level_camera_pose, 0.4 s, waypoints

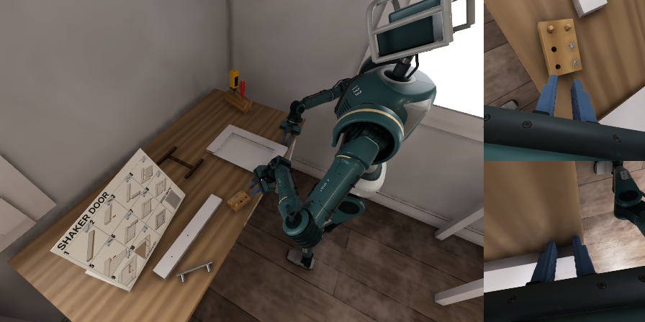R 262 901 917, -21 91 -36, 87 0 -49, 24. L 65 847 570, -47 88 6, -33 -24 92, 21. Base. Camera 1719, 2 75 66, 100 -2 0
R566725479479591464587500451024 L516712392453588506467476592021 B500500500

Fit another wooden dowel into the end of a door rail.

R566725479479591464587500450024 L509708381419558510507493600021
